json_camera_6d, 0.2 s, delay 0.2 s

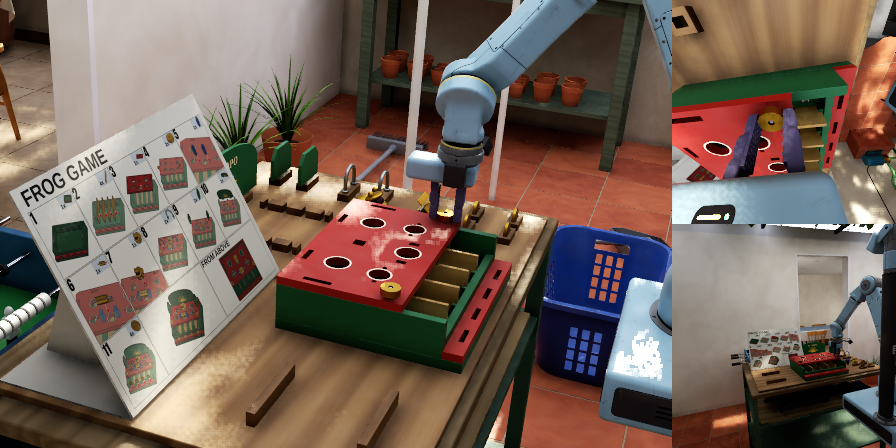R 182 -17 1537, -6 91 42, 95 17 -25, 25. Camera 730, 5 -91 -42
{"arm": {"position": [0.182, -0.017, 1.537], "rotation": [0.298, -0.387, 0.872, 0.953, 0.174, -0.248], "gripper": 0.025}}

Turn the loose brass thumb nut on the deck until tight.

{"arm": {"position": [0.178, -0.014, 1.532], "rotation": [0.733, -0.252, 0.632, 0.678, 0.344, -0.650], "gripper": 0.000}}
